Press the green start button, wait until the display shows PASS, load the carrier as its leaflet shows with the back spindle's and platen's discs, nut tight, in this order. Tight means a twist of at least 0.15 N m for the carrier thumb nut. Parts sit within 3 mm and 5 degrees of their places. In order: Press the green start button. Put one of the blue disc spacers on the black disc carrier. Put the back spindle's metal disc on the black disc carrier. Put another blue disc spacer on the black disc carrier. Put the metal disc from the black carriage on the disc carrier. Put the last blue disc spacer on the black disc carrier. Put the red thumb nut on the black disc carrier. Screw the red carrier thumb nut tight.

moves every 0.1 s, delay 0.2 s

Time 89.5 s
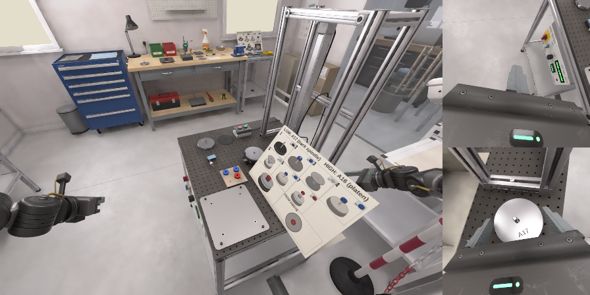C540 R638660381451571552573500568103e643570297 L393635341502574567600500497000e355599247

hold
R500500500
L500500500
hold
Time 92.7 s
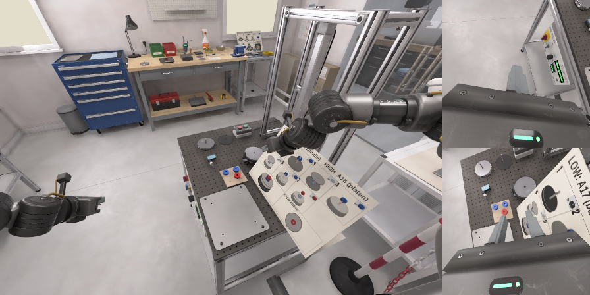C540 R544612383482577561596500529040e618540326 L393635341502574567600500497000e355599247

R455548522501513500500
R456549521500514500500
R458547519500515500500
R463543517500515500500
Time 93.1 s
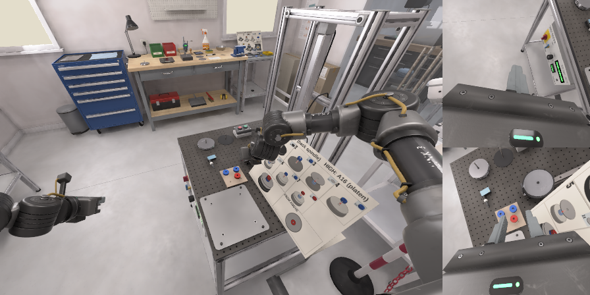C540 R526631391491577564599500514040e593550340 L393635341502574567600500497000e356599247

R467537514501514500500
R474529511501511500500
R479524508501509500500
R487516507500507500500
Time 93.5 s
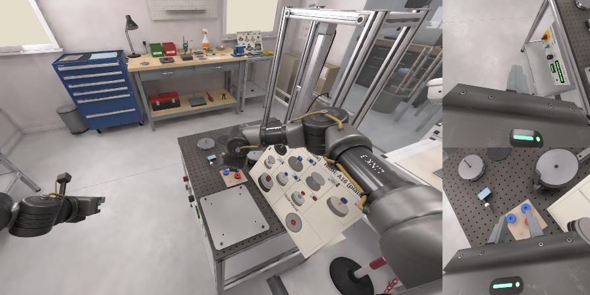C540 R511647397503577564600500495040e567563344 L393635341502574567600500497000e356599247

R492510505
R497504503500502500500
hold
hold
